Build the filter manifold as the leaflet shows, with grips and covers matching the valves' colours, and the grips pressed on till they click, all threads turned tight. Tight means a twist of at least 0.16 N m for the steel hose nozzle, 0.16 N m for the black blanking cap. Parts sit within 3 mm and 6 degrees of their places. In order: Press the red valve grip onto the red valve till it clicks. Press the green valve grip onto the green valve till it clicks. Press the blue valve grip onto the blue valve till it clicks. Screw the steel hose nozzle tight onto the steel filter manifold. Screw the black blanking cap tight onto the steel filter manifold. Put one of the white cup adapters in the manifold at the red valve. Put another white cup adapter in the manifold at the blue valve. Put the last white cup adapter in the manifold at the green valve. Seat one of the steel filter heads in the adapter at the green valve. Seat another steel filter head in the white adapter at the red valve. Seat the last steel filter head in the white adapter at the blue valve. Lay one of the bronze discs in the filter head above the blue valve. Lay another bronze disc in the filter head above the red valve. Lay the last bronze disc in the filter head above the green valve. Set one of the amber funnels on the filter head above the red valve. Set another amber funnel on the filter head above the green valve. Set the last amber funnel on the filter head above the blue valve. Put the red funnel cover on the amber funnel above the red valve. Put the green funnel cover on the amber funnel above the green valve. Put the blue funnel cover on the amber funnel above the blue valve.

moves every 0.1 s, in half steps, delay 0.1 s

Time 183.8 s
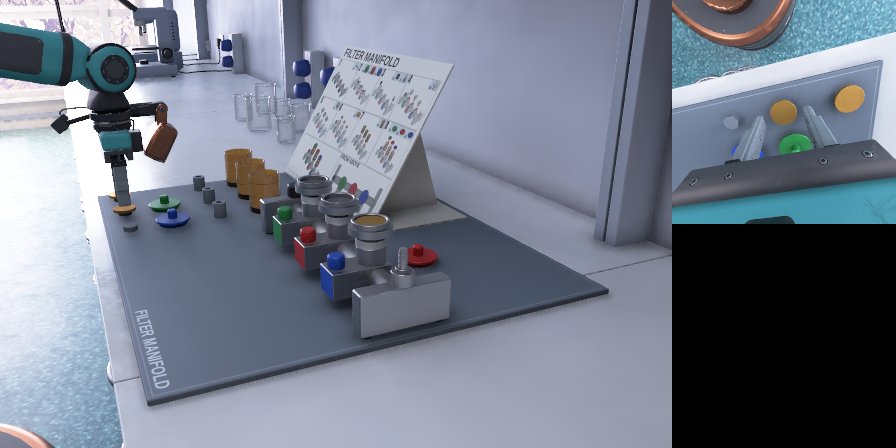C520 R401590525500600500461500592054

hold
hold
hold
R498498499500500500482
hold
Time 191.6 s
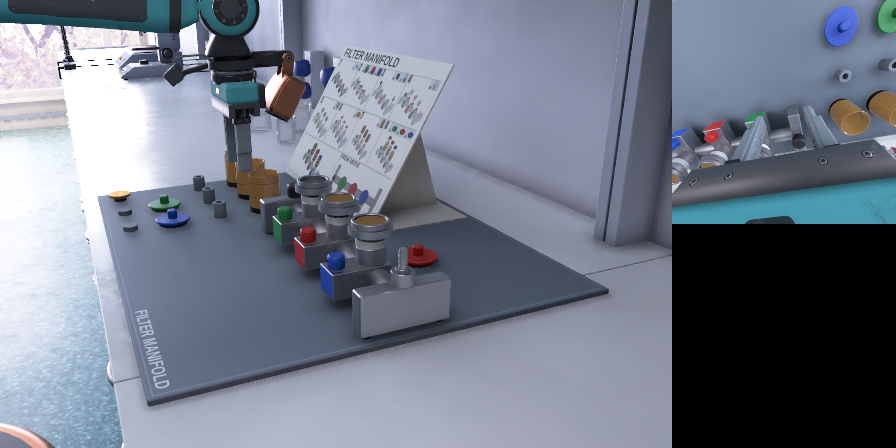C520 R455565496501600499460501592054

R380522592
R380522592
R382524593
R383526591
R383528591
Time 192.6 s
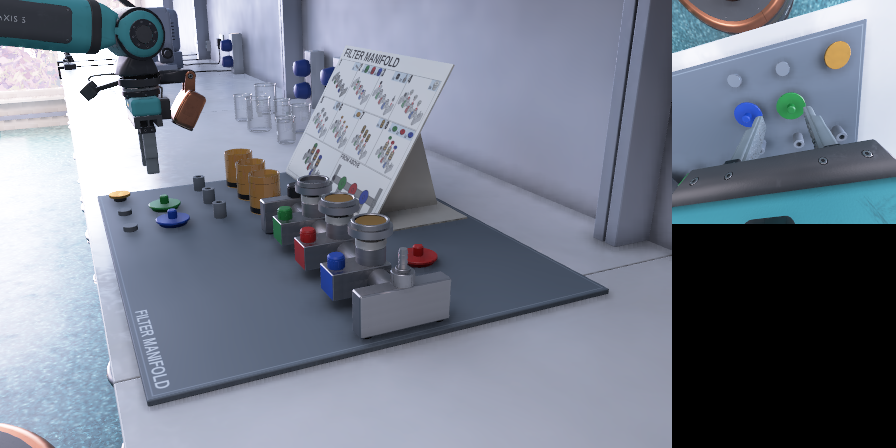C520 R409576532501600499461501592054

R396552580
R415558566
R441548546
R466532524
hold
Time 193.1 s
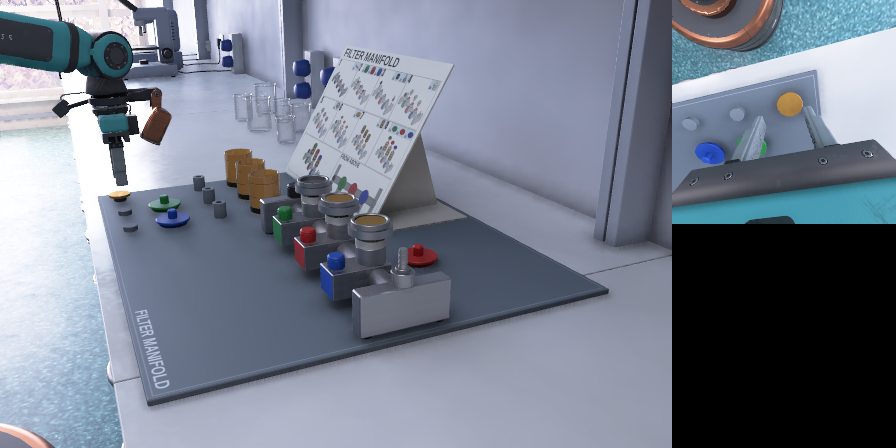C520 R392587546501600499460501592054

R495504502
hold
hold
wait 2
R502498496
hold
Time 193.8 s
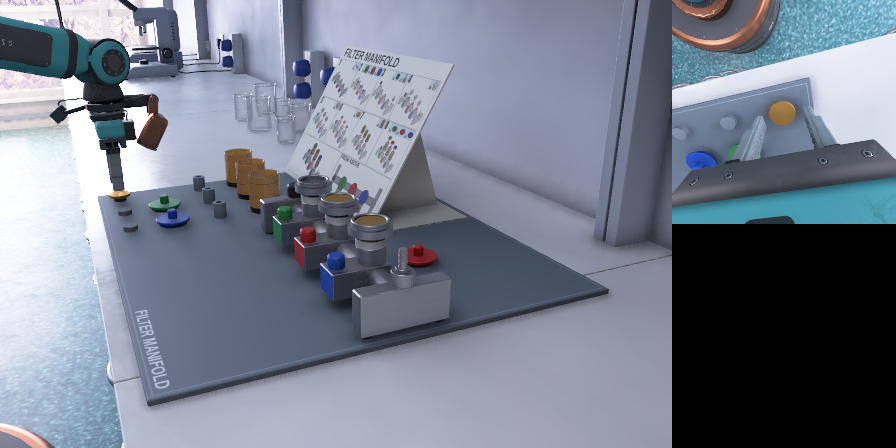C520 R391588547500600500461500592054

hold
R499498497
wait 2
R499514497
R502528496
R502530496
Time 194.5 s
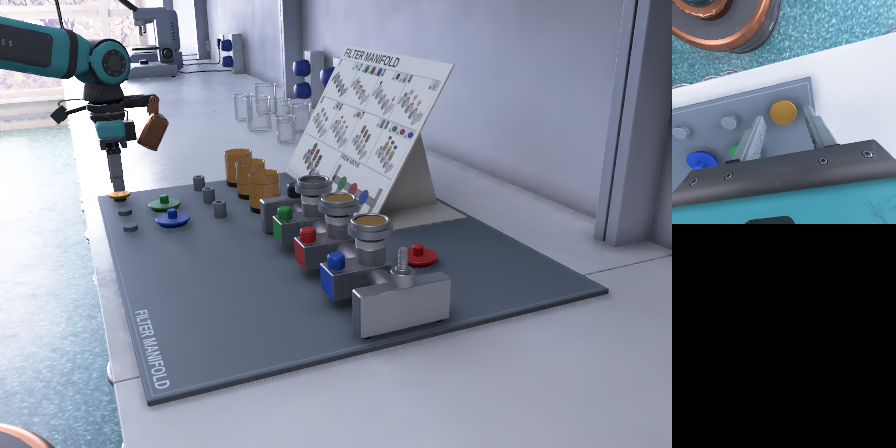C520 R391589546500600500461500592054

hold
hold
hold
R498498499500500500482
hold
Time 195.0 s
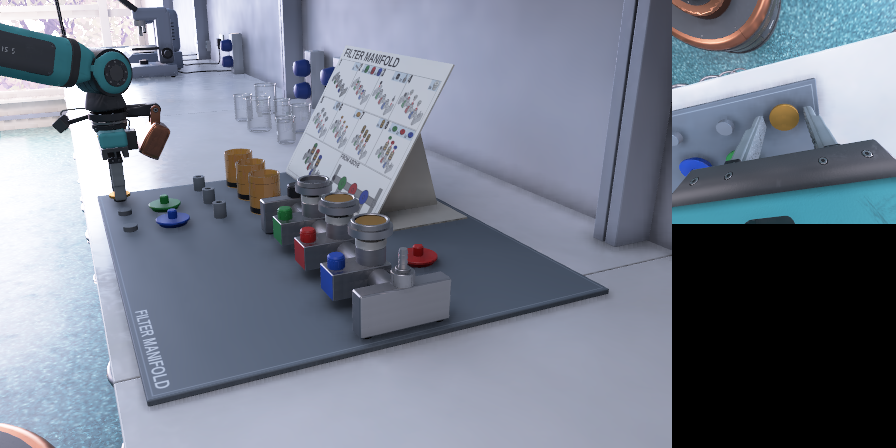C520 R392592546500600500461500592043

hold
hold
R499496497
R499486497500500500496
R499476497
R498476499
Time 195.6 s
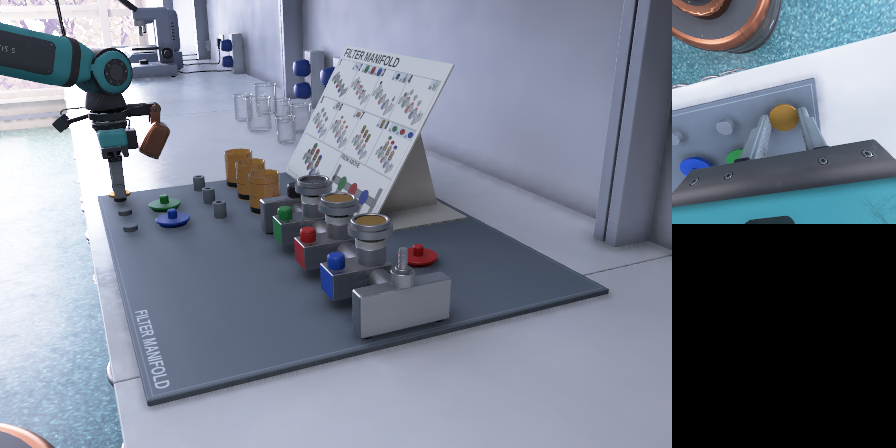C520 R392591546500600500461500592039

hold
hold
hold
hold
R516482487
R537466475
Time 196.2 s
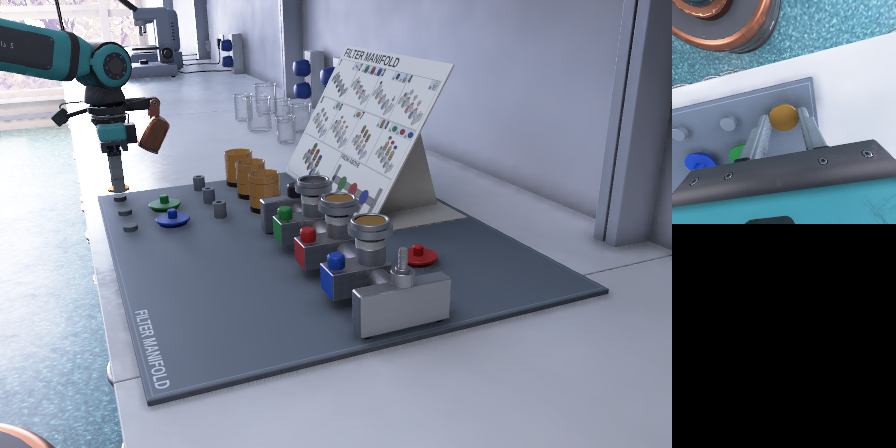C520 R392589546500600500461500592039

R567452455
R589446440
R606446430
R612448426
R616452423
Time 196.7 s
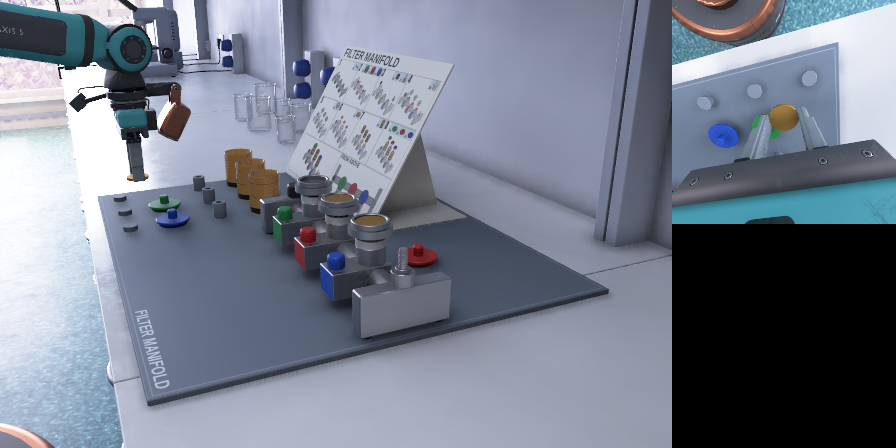C520 R411578534500600500461499592039

R618454422
R618456422
R620458423
R618460422
R619462420
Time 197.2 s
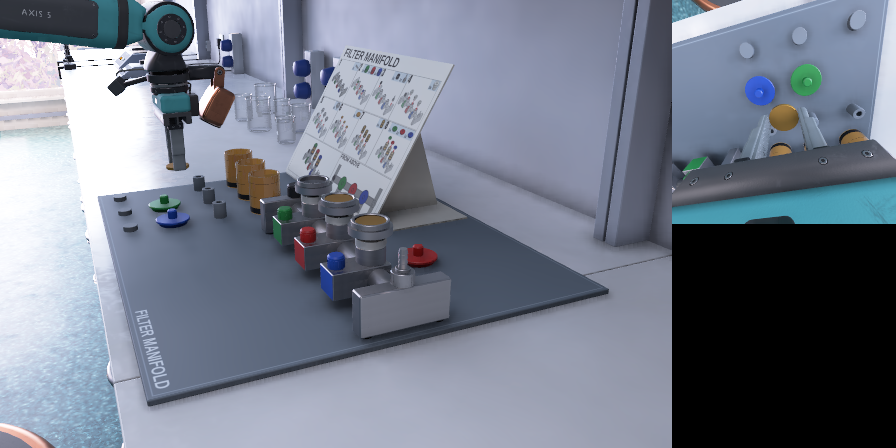C520 R434570519500600500461500592039

R621462421
R621464421
R621466421
R622470419
R622472419
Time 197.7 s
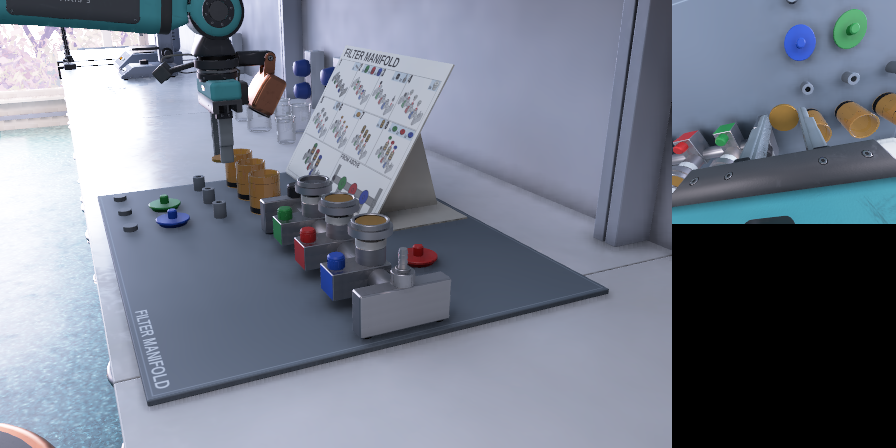C520 R458564504500600500461500592039

R622474419
R623478422
R621486421
R614498427
R600510434
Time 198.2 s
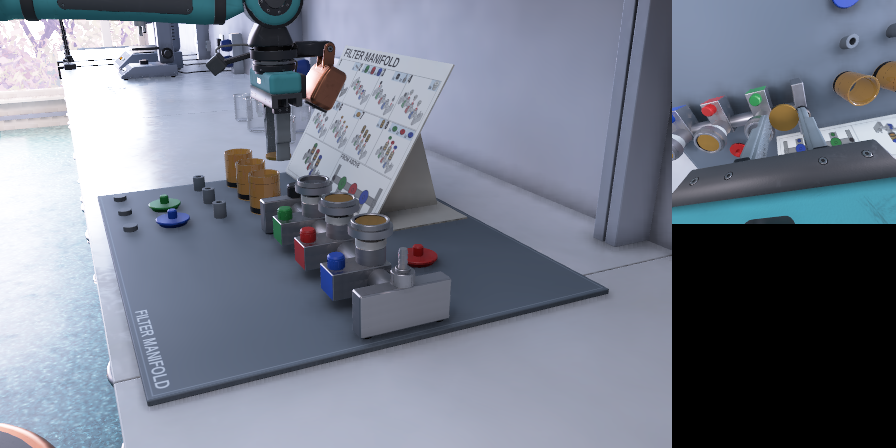C520 R482561489500600500461500592039

R570522454
R540528473
R515524489
hold
hold
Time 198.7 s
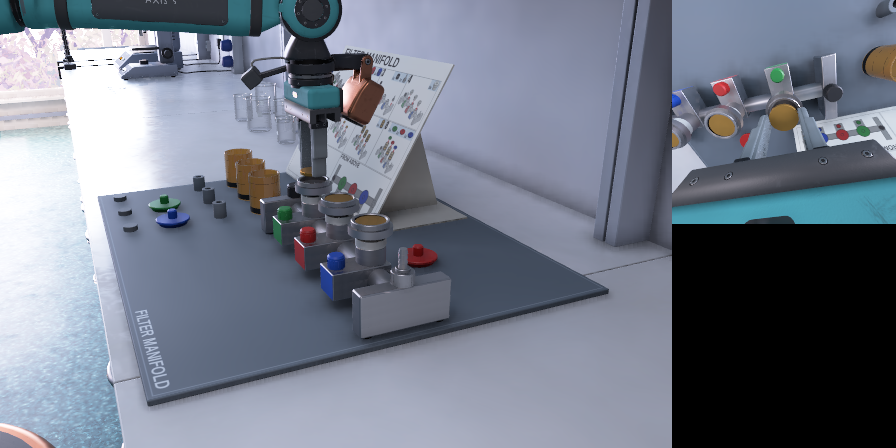C520 R489566484500600500461500592039

hold
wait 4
R495496502
hold
hold
R497498501
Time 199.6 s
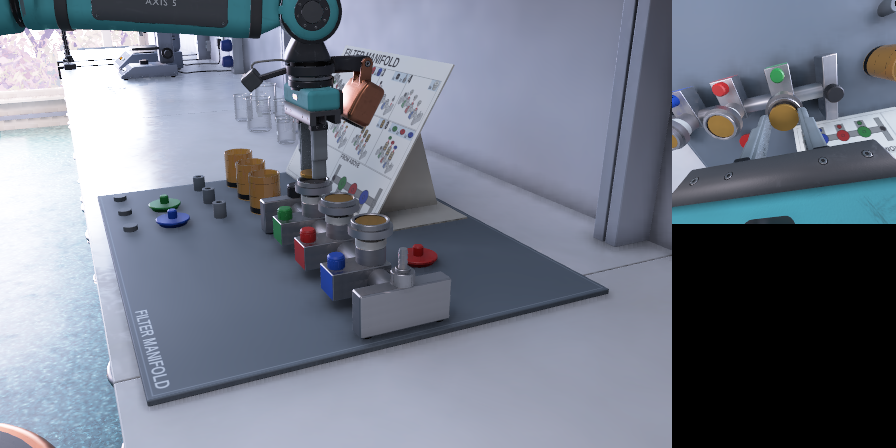C520 R489566485500600500461500592039

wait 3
R497502501
R497506501
R497510501
R498508499
hold
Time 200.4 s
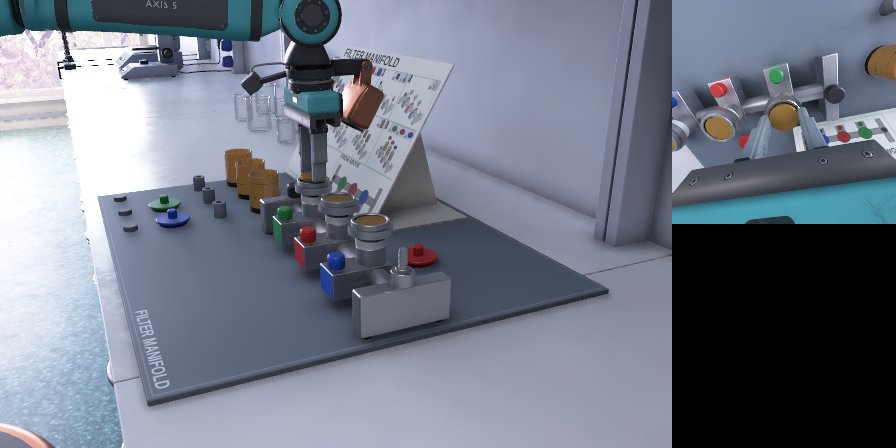C520 R489567485500600500461500592039

hold
hold
R497498501500500500510
hold
hold
hold
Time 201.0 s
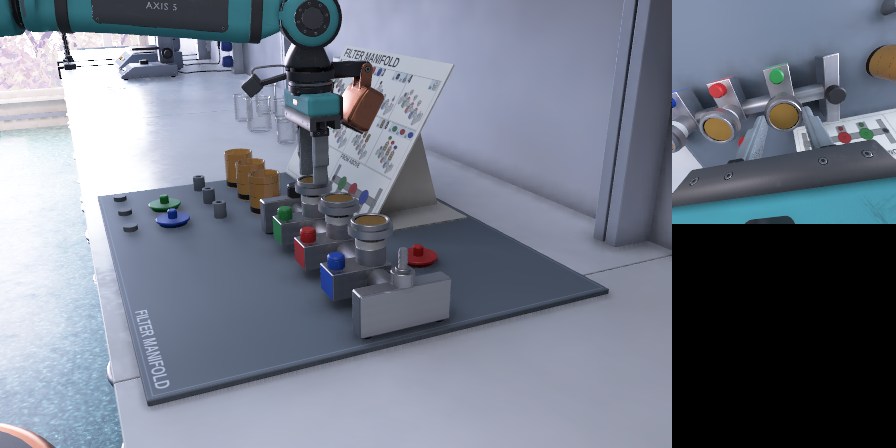C520 R489568485500600500461500592049

R497496501
R493482510
R488466523
R473458554
R456460583500500500521
R443472608
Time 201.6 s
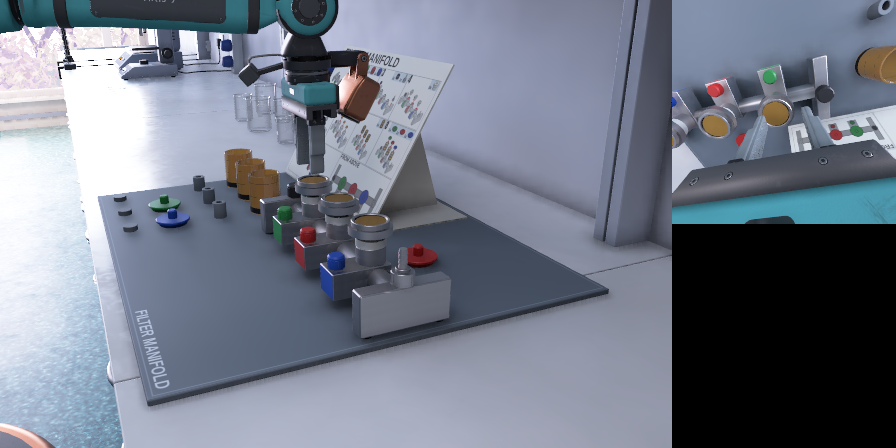C520 R485562493500600500461500592059

R437484621
R436494625
R437500627
R435504627
R435506627
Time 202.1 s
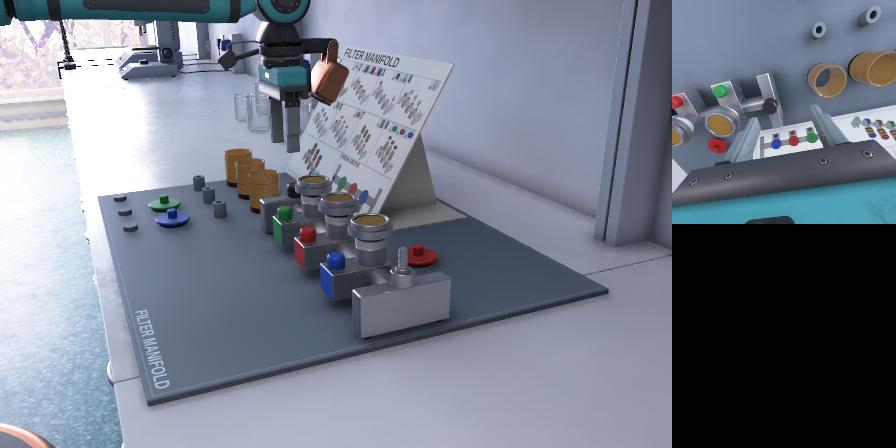C520 R474561515500600499461501592070

R436510625
R436512625
R436516625
R436518625
R436522625
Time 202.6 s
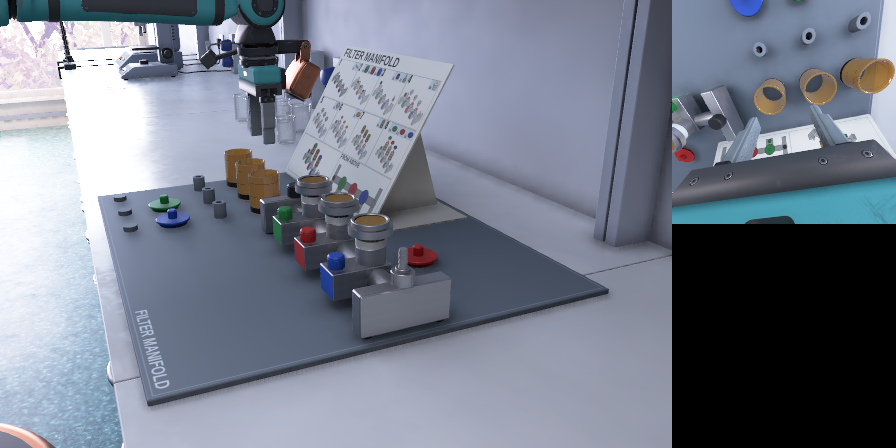C520 R460565543500600499461501592070

R436524625
R436528623
R439532617
R449536600
R460536579
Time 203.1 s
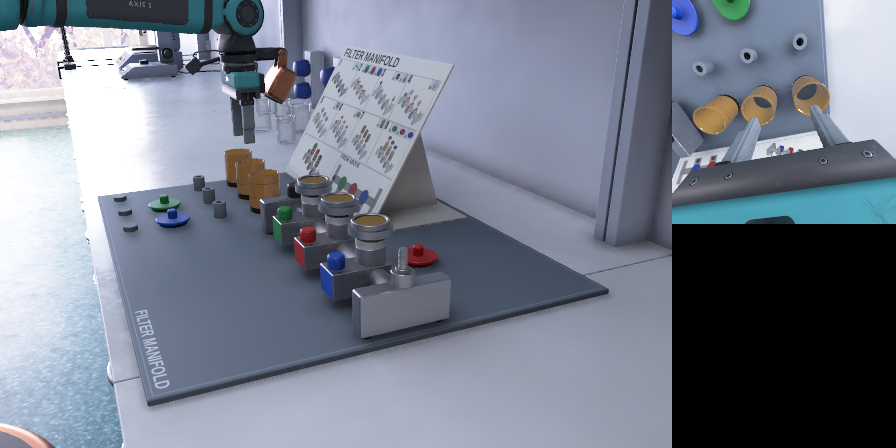C520 R450570564500600499461501592070

R473526547
hold
R493504506
hold
hold
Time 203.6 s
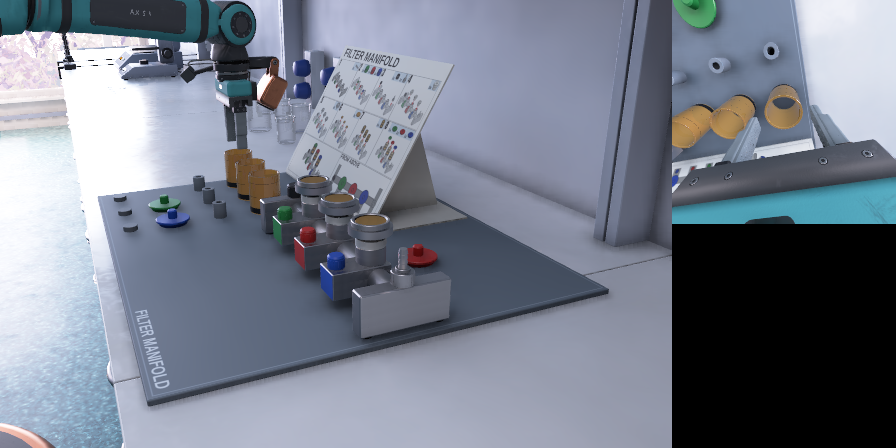C520 R447574570500600500461500592070

hold
hold
hold
R500496496
R501496494
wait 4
